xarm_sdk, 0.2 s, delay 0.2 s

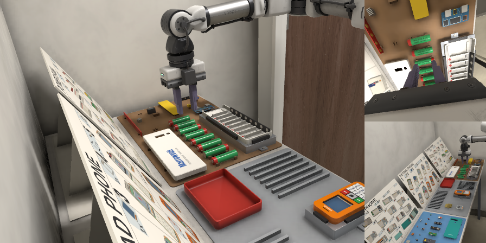R 676 -239 71, -2 1 -100, -91 -41 1, 32. Base. Camera 670 556 405, 3 -90 -43, -99 2 -10
arm.set_servo_cartesian([676.3, -238.8, 71.2, 179.3, 0.7, -65.5])
arm.set_gripper_position(247)
base.move(0.0, 0.0, 0.0)

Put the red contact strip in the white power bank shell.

arm.set_servo_cartesian([789.8, -260.3, 70.4, 179.6, 0.3, -65.5])
base.move(0.0, 0.1, 0.0)
